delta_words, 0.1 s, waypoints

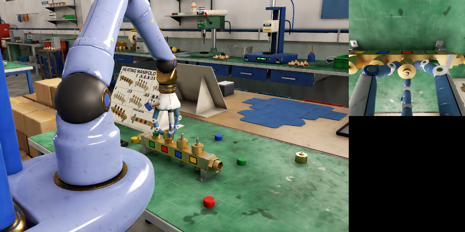R -32 394 1067, 0 100 0, -27 0 96, 34, tips 0 -25 146, 22 13 146, -21 12 146. Base. Camera 506, -1 30 95, 100 3 0

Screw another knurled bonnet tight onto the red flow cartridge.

R down 9 away 1 ccw 1 close 15t500511495i482492492m516492493 B500500500
